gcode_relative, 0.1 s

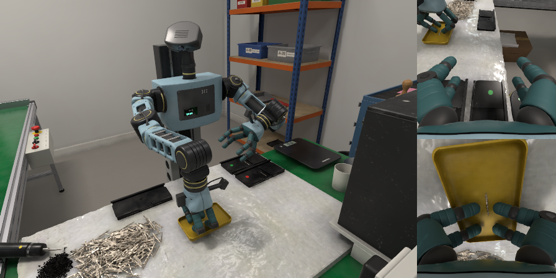R 645 -297 -4, 2 0 -100, 100 -8 2, 15, tips 19 -15 108, 19 16 108, -19 16 108, -19 -16 108. L 473 -59 90, -3 -88 -47, -100 1 5, 92, tips 19 54 131, 19 -54 131, -19 -54 131, -19 54 131. Camera 1089 -515 493, -78 46 -43, 52 85 -4

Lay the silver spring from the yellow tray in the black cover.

T1 G91 G1 X-0.1 Y0.3 Z-0.2 A0.0 B0.0 C0.0 S7.9
